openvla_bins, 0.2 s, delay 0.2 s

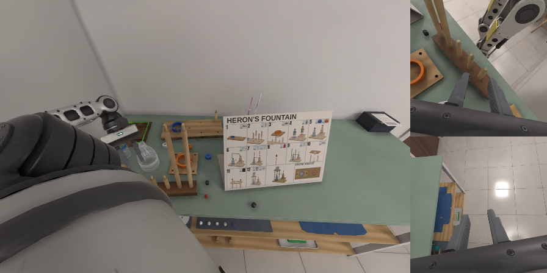R 527 253 -20, 57 53 63, 17 68 -72, 31. L -249 89 519, 40 90 16, -78 43 -46, 34. Base. Head 45 43. Camera 573, 0 -73 -69

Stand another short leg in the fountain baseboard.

128 128 128 128 128 127 73 128 129 128 127 129 129 78 128 128 128 128 128
